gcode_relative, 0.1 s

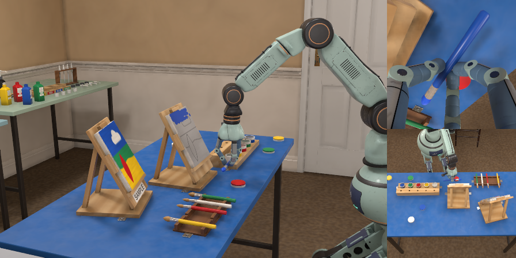R 493 47 69, 3 -1 -100, -98 18 -3, 8, tips 0 -18 147, 9 6 145, -5 5 146. Base. Camera 427 1634 608, 12 -96 -25, -99 -12 -1

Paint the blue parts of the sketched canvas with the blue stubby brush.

G91 G1 X1.3 Y13.6 Z0.4 A0.3 B0.3 C-3.1 S0.0
